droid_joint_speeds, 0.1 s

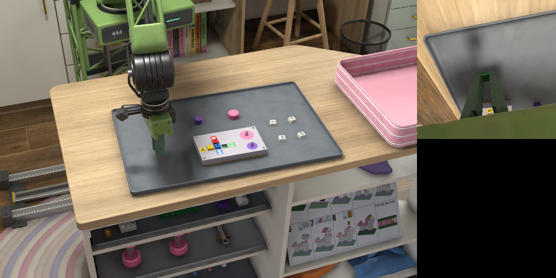R joints 13 43 104 0 33 -98, 836 -185 35, 0 0 -100, -99 10 0, 14. Torso joints 588. Base. Camera 1921 -579 1004, -70 34 -63, 44 90 0

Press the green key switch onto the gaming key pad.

[-0.28, -0.05, -0.07, -0.05, 0.14, 0.43, 1.00, -0.001, 0.000, 0.000, 0.00]
